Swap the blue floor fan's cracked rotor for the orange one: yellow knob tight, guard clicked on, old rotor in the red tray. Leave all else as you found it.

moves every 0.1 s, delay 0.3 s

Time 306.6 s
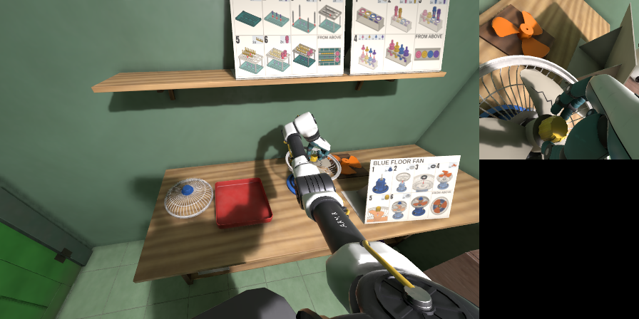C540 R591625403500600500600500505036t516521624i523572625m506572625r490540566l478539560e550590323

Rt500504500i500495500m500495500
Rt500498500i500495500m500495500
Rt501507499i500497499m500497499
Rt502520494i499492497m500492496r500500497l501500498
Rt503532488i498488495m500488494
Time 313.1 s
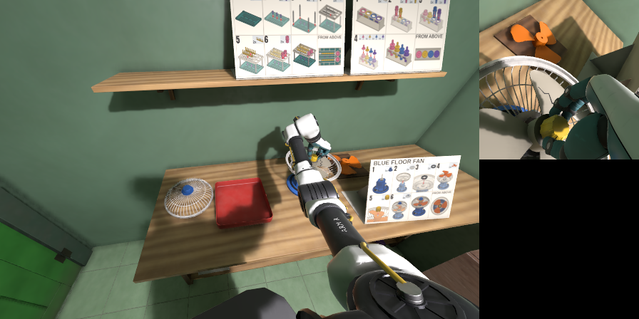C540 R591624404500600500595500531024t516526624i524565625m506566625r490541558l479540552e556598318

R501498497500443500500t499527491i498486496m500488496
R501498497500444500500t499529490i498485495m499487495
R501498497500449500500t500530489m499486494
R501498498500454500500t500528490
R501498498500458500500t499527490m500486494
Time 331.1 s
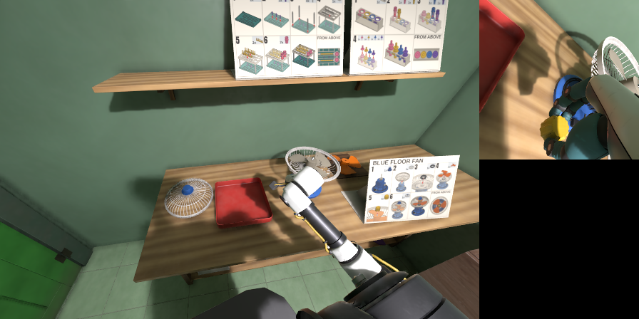C539 R556644358515599498502501600024t514527624i524565625m506565625r490543556l478541551e586622268

R506522499501506505500
R502515500501504503500
R500514500
R500516500500502501500
R500515500
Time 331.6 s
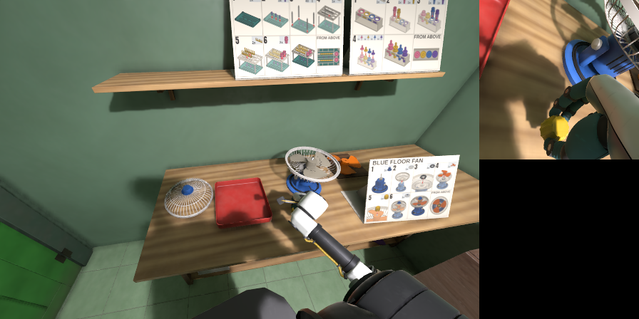C539 R563665354502600500520500598024t514527624i524565625m506565625r490543556l478541551e591621257

R499511500
Rt503521493
hold
R499499500
Rt503525492i498488496m500488495
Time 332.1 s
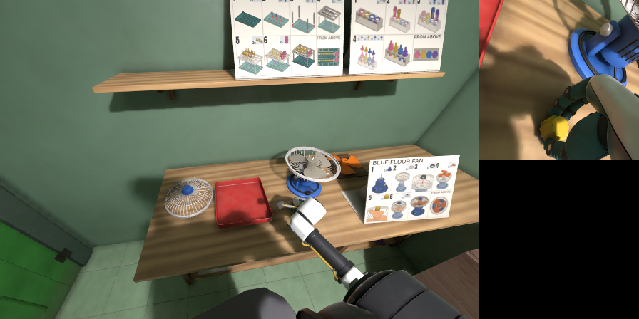C539 R563673354500600500523500597024t514527624i524565625m506565625r490543556l478541551e587624255

Rt503526491i498487496m500487495
hold
R499500502
R499500503
hold
R499500501t503524492i498488496m500488495
hold
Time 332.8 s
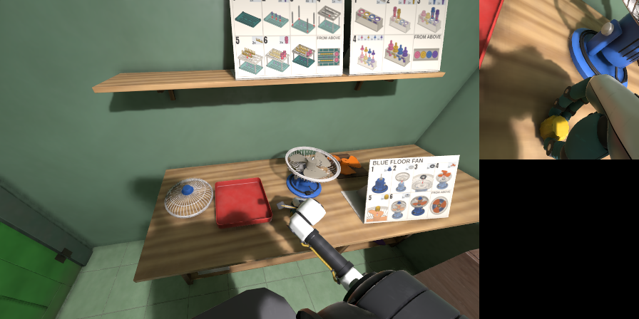C539 R563673355500600500523500597023t515527624i524565625m506565625r490543556l478541551e586624255

hold
Rt502516496i499493498m500493497
Rt500504500i500498500m500498500
Rt500499500i500502500m500502500
Rt500497500i500504500m500504500
Rt500494499i500507500m500507500r500500501l500500501
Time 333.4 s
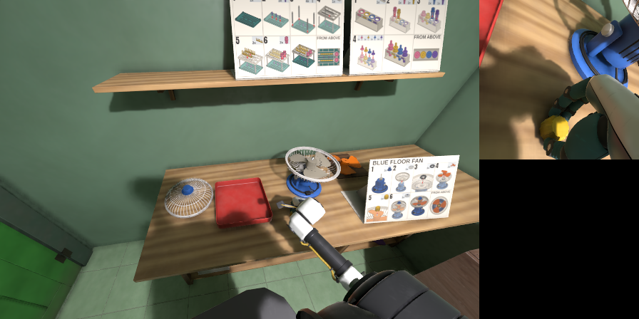C539 R563673355500600500523500597024t515526624i524565625m506565625r490543556l478541551e586625255

Ri499507500m500507500r500498504l500499503
Rt500497500i500504500m500504500r500499503l501497504
Ri500501500r500498506l501498505
R499495500t501496500i500505500m500505500l500499503
R499485500r500500504l500500502
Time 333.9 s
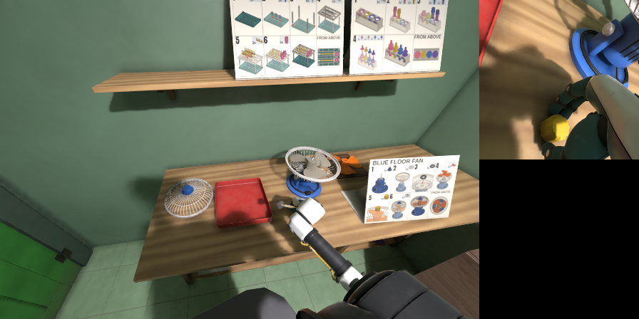C539 R563673355500600500523500597039t514520624i524573625m506573625r490541558l478541553e586625255

R499476500t500497500r500500502l500500502
R499471500r500500502
R499473501r500500502l501500502
R499484501
hold
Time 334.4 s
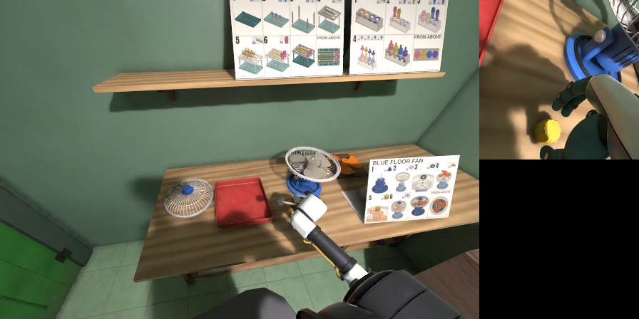C539 R563667355500600500523500597048t515516624i524578625m506578625r490540564l478539558e589622256

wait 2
Rt500498501i499502501m500498500
Rt500492501i498510501m499485493
Rt500482501i495519501m499472477
Rt500477499i494522498m500470460
Rt500482498i494516497m501484462
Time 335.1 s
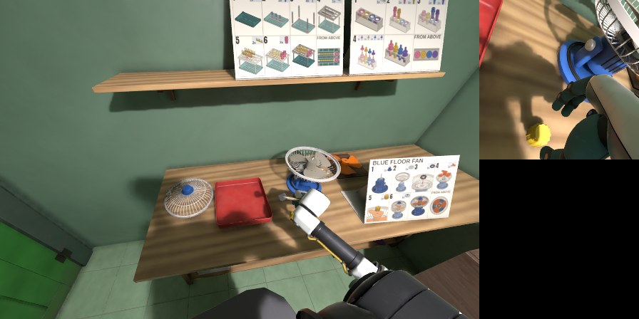C539 R563662355500600500523500597049t515515624i523579626m506578625r490541566l479539559e594618259

Rt500490498m501494475
Rm501498492
Rm500499496
hold
hold
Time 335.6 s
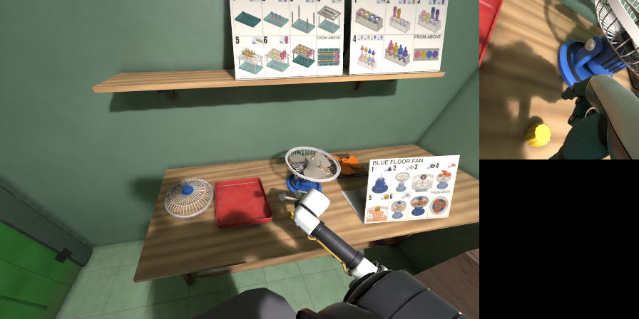C539 R563662355500600500523500597071t515489623i516605624m506545578r490541566l479539559e594618259

hold
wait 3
R497492499501502500500t500517502i499482502
R496485498502504501500
R495482498502505501500
R494482499502506501500t500503500
